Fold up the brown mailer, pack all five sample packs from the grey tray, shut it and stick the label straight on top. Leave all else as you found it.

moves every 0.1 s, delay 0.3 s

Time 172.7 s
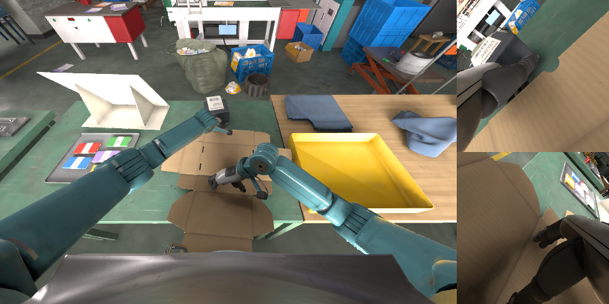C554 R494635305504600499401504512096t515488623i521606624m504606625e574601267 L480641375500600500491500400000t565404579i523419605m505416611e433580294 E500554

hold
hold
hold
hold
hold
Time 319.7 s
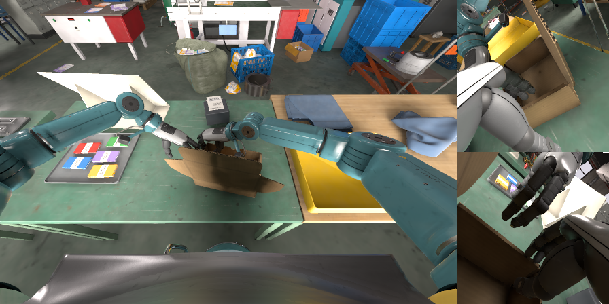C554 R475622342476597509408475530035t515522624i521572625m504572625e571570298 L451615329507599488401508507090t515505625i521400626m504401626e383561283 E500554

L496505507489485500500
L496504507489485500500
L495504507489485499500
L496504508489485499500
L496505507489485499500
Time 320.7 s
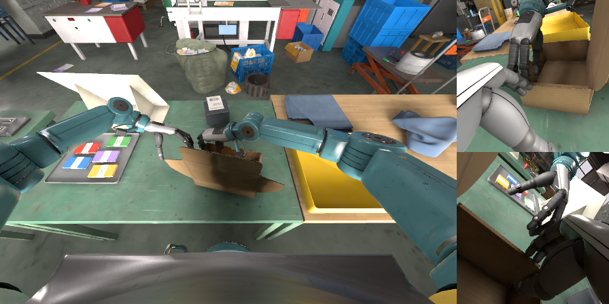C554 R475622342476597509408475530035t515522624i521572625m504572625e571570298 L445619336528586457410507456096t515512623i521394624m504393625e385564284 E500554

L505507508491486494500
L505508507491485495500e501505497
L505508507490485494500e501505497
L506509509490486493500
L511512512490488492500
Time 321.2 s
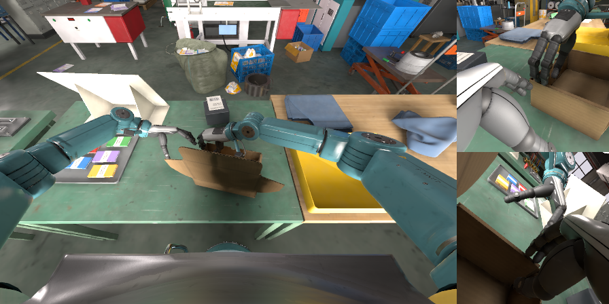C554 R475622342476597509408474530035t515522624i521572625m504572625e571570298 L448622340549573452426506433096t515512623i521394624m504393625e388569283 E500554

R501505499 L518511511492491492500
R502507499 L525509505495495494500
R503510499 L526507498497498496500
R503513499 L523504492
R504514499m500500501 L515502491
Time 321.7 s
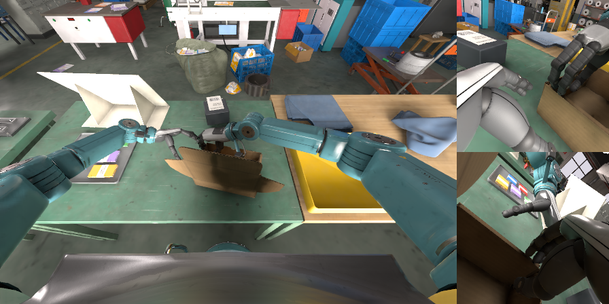C554 R475622342476597510408474530035t515522624i521572625m504572625e571570298 L455626345569557454444500417096t515512623i521394624m504393625e393574284 E500554

L506501496
Rm500499502
Rm500498502
hold
hold
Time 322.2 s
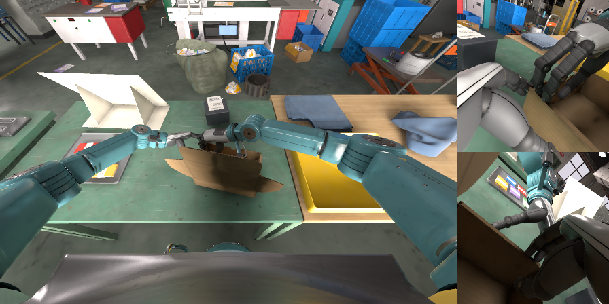C554 R475623342474596511409472530036t515522624i521572625m504574624e572571297 L464628343571553454446500416096t515512623i521394624m504393625e395578283 E500554

Rm500497503
hold
hold
Rm500497502
hold
hold
hold
hold
Rm500497502
hold
hold
Rm500496501
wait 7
Rm500496500
hold
hold
hold
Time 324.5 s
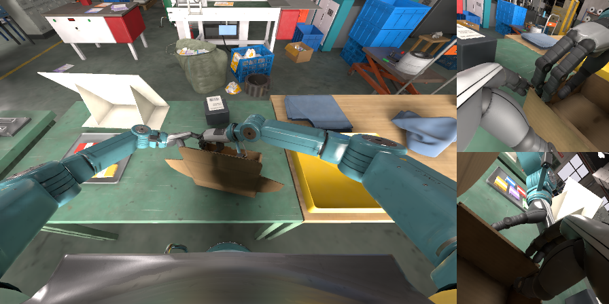C554 R475623342474596511409472529035t515522624i521572625m504573626e572571297 L465628343571553454446500416096t515512623i521394624m504393625e395578283 E500554

hold
hold
hold
hold
Rm500496502
hold
hold
hold
hold
Rm500497501
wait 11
Rm499498502
hold
hold
hold
hold
Rm500497501
hold
Rm501497501
hold
hold
hold
Rm500497501
hold
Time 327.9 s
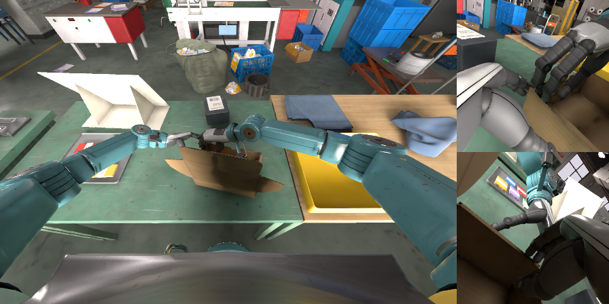C554 R475623342474596511409472529035t515522624i521572625m504573625e572571297 L465628343571553454446500416096t515512623i521394624m504393625e395578283 E500554

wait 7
L499501498
L499501495
L499501493500501500500
Rm499496501 L499501493
Li501505502
L499501499
L495501507i501507502
L491501514500500500500i501507503m500501501
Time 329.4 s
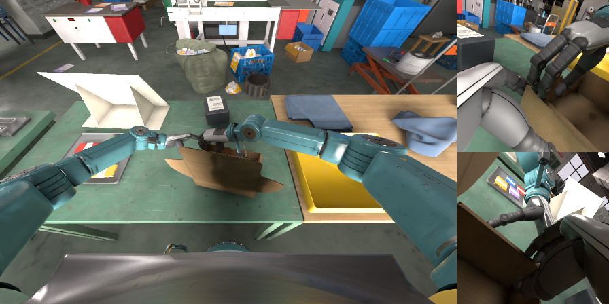C554 R475623342474596511409472529035t515522624i521572625m504572625e572571297 L464628340571553454445500416096t515512623i521390623m504393625e393578281 E500554

L485501511500496500500i500506502m500501500
Rm500496502 L482502500500492500500i500500501
L487503487500487500500i500498499e469497474
Rm501496502 L494502479500484500500
Rm501497501 L497502474500482500500i500498499
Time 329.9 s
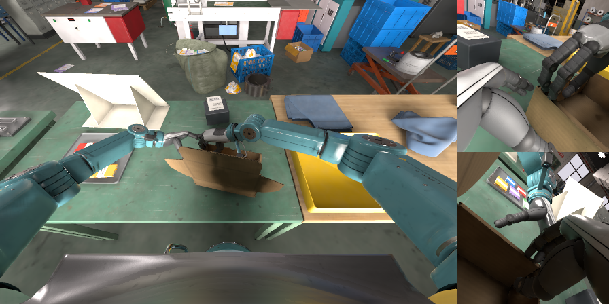C554 R475623342474596511409472529035t515522624i521572625m504572625e572571297 L460628344572553455447500415096t515512623i522397625m504393625e394577282 E500554

L498501474500482500500
L496501478500482499500
L493501482500482499500
L492501484500482500500
L492501485500482500500
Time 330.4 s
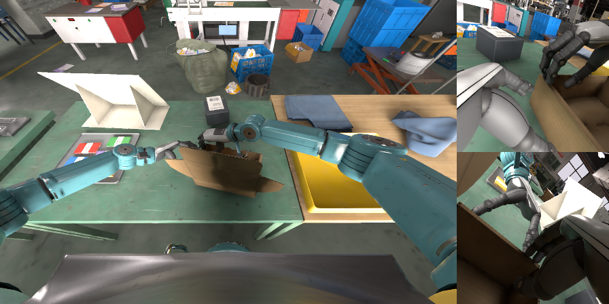C554 R475623342474596511409472529035t515522624i521572625m504572625e572571297 L457629333582554478474500403096t515512623i521399626m504394625e377575265 E500554

L492501485500482499500
L495501486500483499500
L509501490500489500500
L522501496
Rm500497501 L520501503500499500500
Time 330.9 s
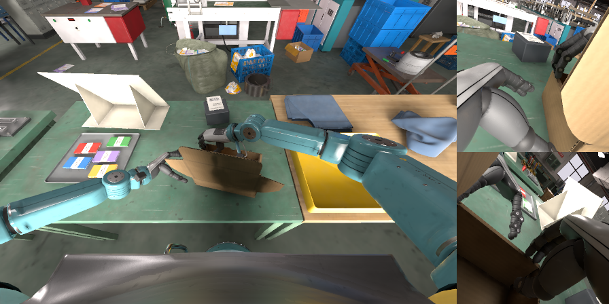C554 R475623342474596511409472529035t515522624i521572625m504572625e572571297 L453629325584553507508500400096t515512623i521399626m504394625e370573251 E500554

L511501508
Rm499497501 L505501510
L503501510
hold
L501500505
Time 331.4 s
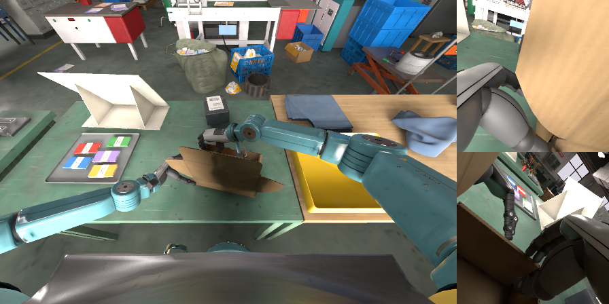C554 R475623342474596511409472529035t515522624i521572625m504572625e572571297 L459629324583553516519500402096t515512623i521399626m504394625e372576252 E500554

Lt502495502
L500501503t502494502
Lt503492503
Rm501497501 Lt502491503
Lt502491503
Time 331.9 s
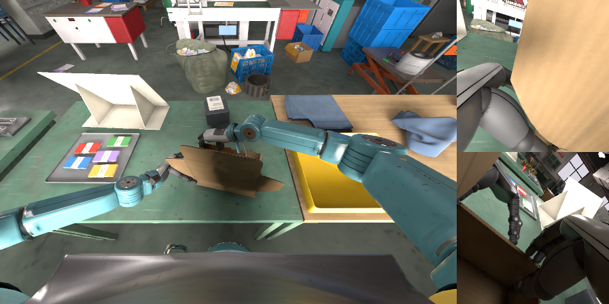C554 R475623342474596511409472529035t515522624i521572625m504572625e572571297 L460629326583553515518500402096t514517621i521399626m504394625e372576255 E500554

Lt502490503
Lt502490503
Lt502489503
hold
Lt502489503
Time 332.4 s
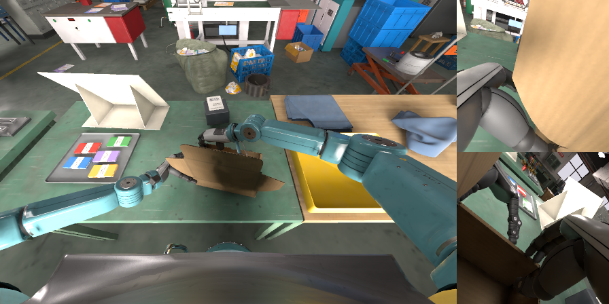C554 R475623342474596511409472529035t515522624i521572625m504572625e572571297 L460629326583553515518500402096t515515622i521399626m504394625e372576254 E500554

L500500504
Lt502491502
Lt502492501
Lt502493501
Lt501495501
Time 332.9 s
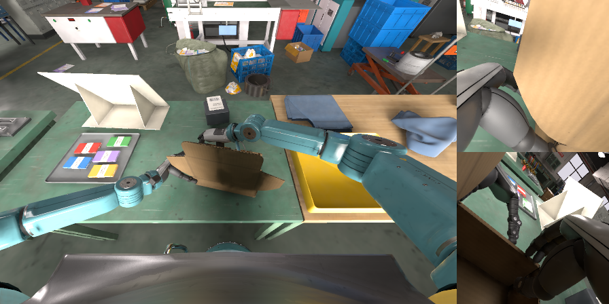C554 R475623343474596511409472530035t515522624i521572625m504572625e572571297 L460629326583553515518500402096t515513622i521399626m504394625e372576254 E500554

Rm500496502
hold
hold
hold
hold
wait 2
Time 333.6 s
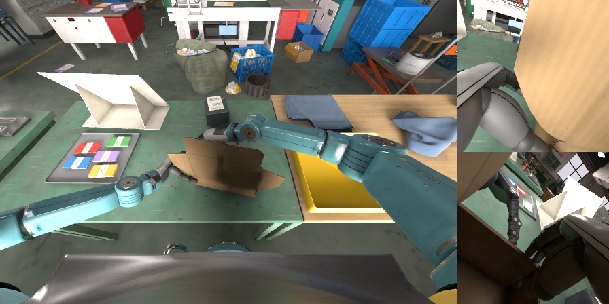C554 R475623342474596511409472529035t515522624i521572625m504572625e572571297 L460629326583553515518500402096t515512622i521398626m504394625e373576254 E500554

Rm500497501
hold
hold
hold
hold
Rm500498501
hold
hold
hold
Rm500497501
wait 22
Lt501496500
hold
hold
hold
hold
hold
hold
hold
hold
hold
hold
hold
hold
hold
Rm501497502 Lt502497501
hold
hold
hold
Rm500497501
R503514498
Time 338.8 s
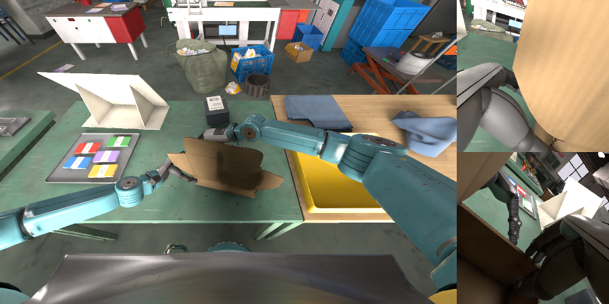C554 R475623343474596511409472530035t515522624i521572625m504572625e572571297 L460629326583553516518500402096t515512622i521397625m504394625e373576254 E500554

Lt501493503i500499500m500502500
L493500498t500491503i500505500m500507500
L484500492t500492502i500510500m500513500
R501504499 L475498495500501501500t500496501i500512500m500513500
R499490499 L469495504500504502500t500497500i500499500m500501500
R509478495498498497500m500496500 L475492512500508505500t500483501i499506501m500502500
R527471490498495499500m500500499 L487489514501513507500t500497500i500503500m500504500
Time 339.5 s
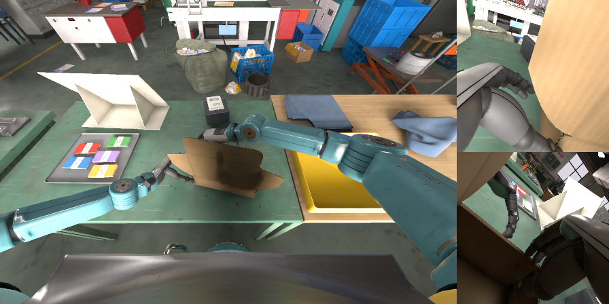C554 R475623342474596511409472530035t515522624i521572625m504573626e572571297 L456629323583553516518500402085t515505625i521405626m504404625e371575251 E500554

R541474486499494500500m500502499 L494487515502515509500t500498499i500502499m500505500
R544478484499495499500e542483488 L496488515501516510500t500501499i500500499m500503500
R545483484499497498500e541484485 L494489515501516510500t500485500i500507500m500505500e502473527
R547490483498499498500e541488480 L494488515502516510500t500499500i500501500m500501500
R549494483498500498500e540490475 L496488514501516510500t500501500
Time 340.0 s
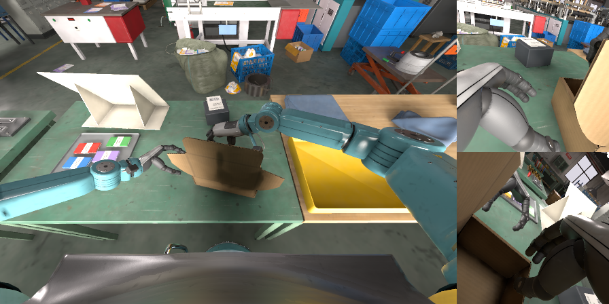C554 R488611337476597507406475524035t515522624i521572625m504571626e582565296 L447624329578563500498503400074t515498625i521410625m504410625e367563256 E500554

R550495483499501498500e538489472 L497487515501516510500
R549495483499501497500 L496488515501516510500
R549496483499501497500 L496489514502515510500
R549496487 L486490510502510510500
R550496491 L471491502502503510500
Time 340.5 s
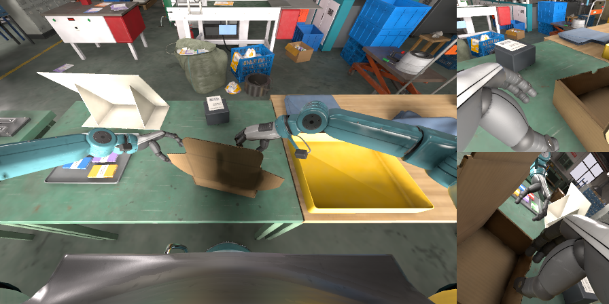C554 R514606328480598506405479525035t515522624i521572625m504572625e604558284 L444618336562576480467502406069t515495625i521411625m504411625e369551269 E500554

R551496497499498501500 L458493495502496510500
R552497503500497502500 L452494492502492510500
R552497507500497502500 L449494492502491510500
R552498507500496503500 L449494491502490510500
R552498507501496503500 L449495490502490511500
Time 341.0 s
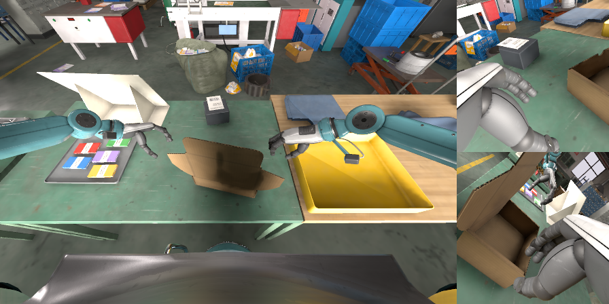C554 R541604323480598505405480524035t515522624i521572625m504572625e620553266 L429614338545587479460498408069t515495625i521411625m504411625e368545269 E500554

R551497507501497503500e505493490 L449494491503491511500
R536498505500498502500 L449494492503491510500
R515500502 L448495492502490510500
L448495491502490511500
L449495491502491511500
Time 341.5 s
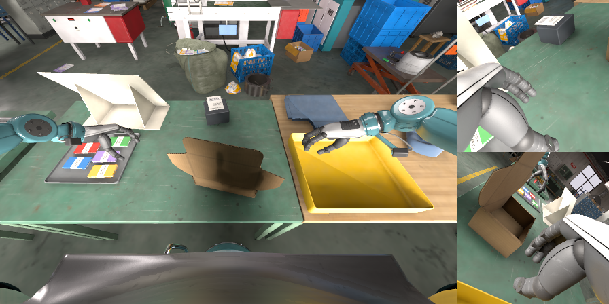C554 R568602327474596505405474518035t515522624i521572625m504572625e624550257 L400611334530595491478497402069t515495625i521411625m504411625e361540252 E500554

L449495491502491510500
L449495492503490510500
L449495492503490511500
L450495491502491511500
Re500500499 L464496493501494508500e500503490
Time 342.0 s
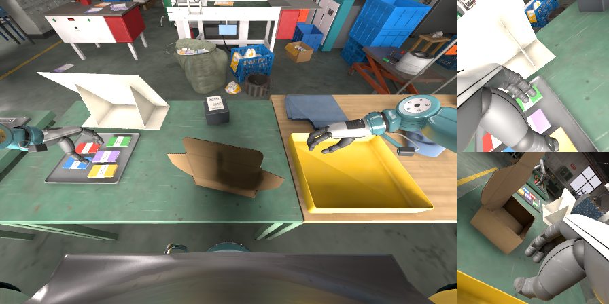C554 R570602327474596505405474517035t515522624i521572625m504572625e624549257 L371608329513599499497499400069t515495625i521411625m504411625e358539238 E500554

L485499497501497503500
hold
hold
hold
hold
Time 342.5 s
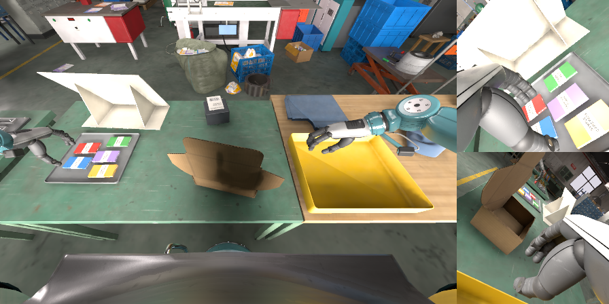C554 R570602327474597505405474517035t515522624i521572625m504572625e624549257 L353606326500600503508503400069t515495625i521411625m504411625e358539232 E500554

hold
L501499500
hold
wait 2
B499505493
B497517478
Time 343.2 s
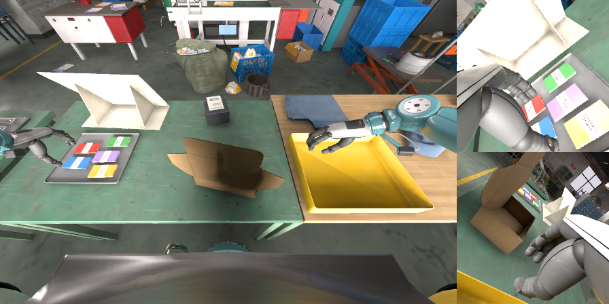C554 R570602327474597505405474517035t515522624i521572625m504572625e624549257 L354606326500600503508503400069t515495625i521411625m504411625e358539232 E500554

R499499500 B495531461
L497502499 B493541449
B493544445
B494539449
B495529462
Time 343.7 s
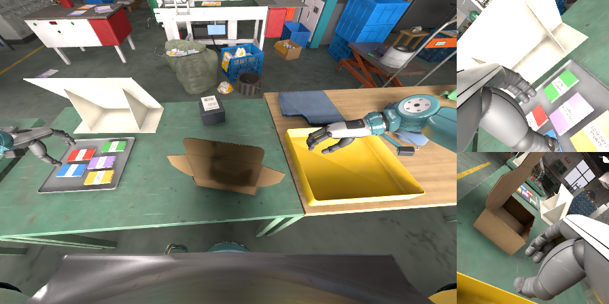C554 R570602327474596504405474517035t515522624i521572625m504572625e625549260 L353606326500600503508503400069t515495625i521411625m504411625e360539229 E500554

B497515480
hold
hold
hold
hold
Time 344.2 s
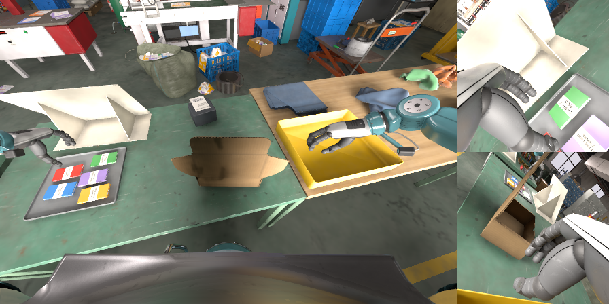C554 R570602327474597505405474518035t515522624i521572625m504572625e625549257 L354606326500600503508503400069t515495625i521411625m504411625e359539232 E500554

hold
hold
hold
hold
L497502500
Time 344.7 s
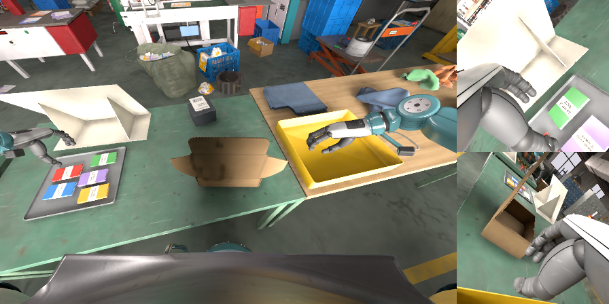C554 R570602327474597505405474517035t515522624i521572625m504572625e624549257 L353606326500600503508503400069t515495625i521411625m504411625e358539231 E500554

L483514500500496500500
L469526500500493500500
L461532500500492500500
L460533500500491500500
L460533500500491500500
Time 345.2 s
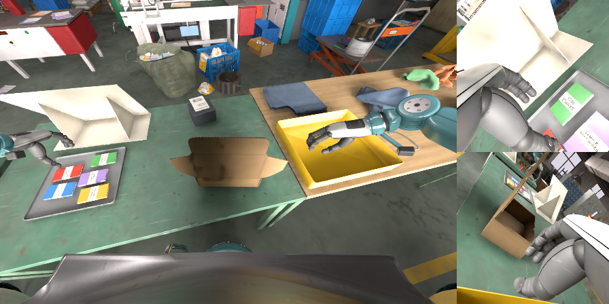C554 R570602327474596505405474517035t515522624i521572625m504572625e624549257 L348610326500600503512503401069t515495625i521411625m504411625e358539233 E500554

L463530500500492501500
L476518500500494502500
L491506500
hold
hold
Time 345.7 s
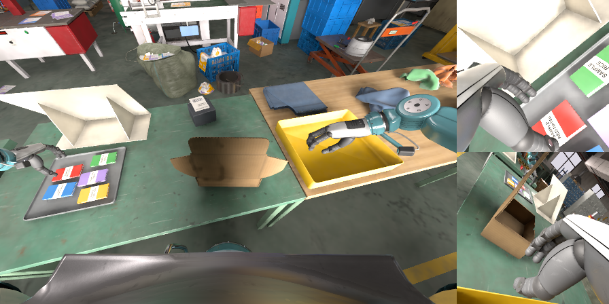C554 R570602327474597504405474517035t515522624i521572625m504572625e624549257 L329627326500600502527502404069t515495625i521411625m504411625e359542245 E500554

L499514500
L499527501500499500500
L500526501
L500517500
L500513500
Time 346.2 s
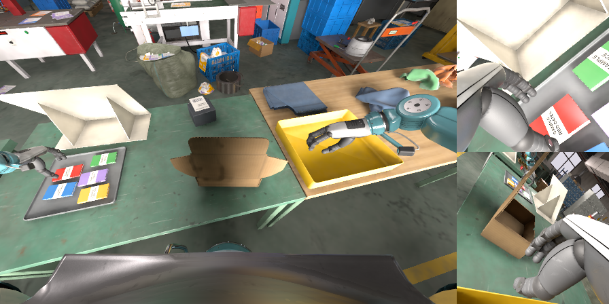C554 R570602327474597505405474517035t515522624i521572625m504572625e624549257 L327631326499600502528503404069t515495625i521411625m504411625e360543248 E500554

L500513500
L500508500
L500503500
hold
hold
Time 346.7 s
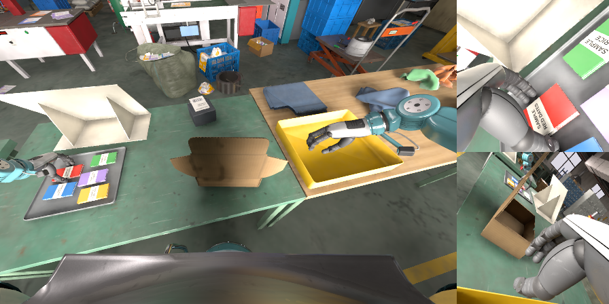C554 R570602327474596505405474517035t515522624i521572625m504572625e624549257 L327640327499600503529503404070t515496624i521411625m504411625e362549252 E500554

Lt500497500i500503500m500503500
Lt500492500i500509500m500508500
Lt500488500i500512500m500512500
Lt500488500i500510500m500510500
Lt499488500i500505500m500505500
Lt500493500i500504500
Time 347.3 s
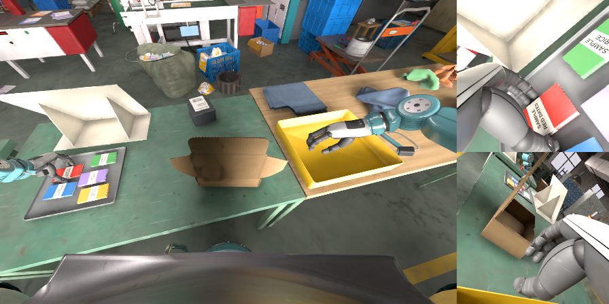C554 R570602327474596505405474517035t515522624i521572625m504572625e624549257 L327640327499600502529502404064t516495624i521416625m504416625e362549253 E500554

Lt501477497i500513497m500506498
Lt503462492i499523495m500512497
Lt503457489i499525493m500513496
Lt503456488i499526493m500514497
Lt503458489
Lt503462491i499523494m501513497
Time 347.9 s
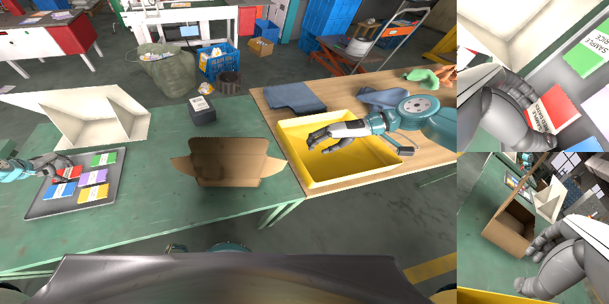C554 R570602327474596505405474517035t515522624i521572625m504572625e624549257 L327640326499600502529502404051t515490624i521425625m504424625e362549253 E500554

Lt502468493i500519495m501511497
L501500501t502475496i500515497m500508498
L501486501t501481498i500511499m500506499
L503470500t501484498i499509499m500505499
L509462499t500486499i499508499m500505499
L515462499500500499500t501485499i500509499
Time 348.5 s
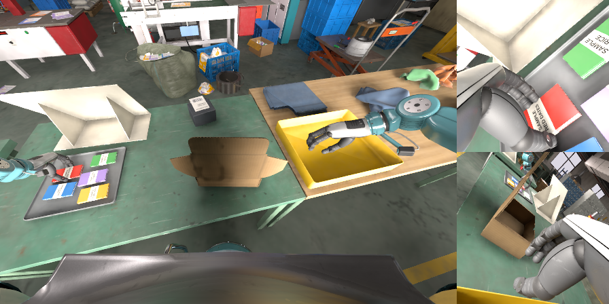C554 R570602327474597504405474518035t515522624i521572625m504572625e624549257 L327639327499600502529502404050t515490624i521425625m504424625e362549253 E500554

L521465501500502499500t501479497i500513497m500507498
L527471502500506500500t502473496i500516497m500509498
L534479502500511500500t502471495i499517496m500510498
L540489503500516500500i499518496
L543496504499519500500i499517496
